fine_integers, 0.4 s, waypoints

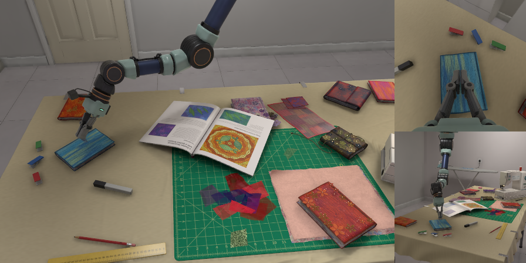R 273 -583 73, 44 -52 -73, -76 -65 0, 1. Camera 1079 -250 750, -76 5 -65, 8 100 -1
27323,-58300,7297,24219,-11223,9492,136

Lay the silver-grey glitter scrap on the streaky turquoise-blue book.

27348,-58204,4158,24213,-11230,9496,0
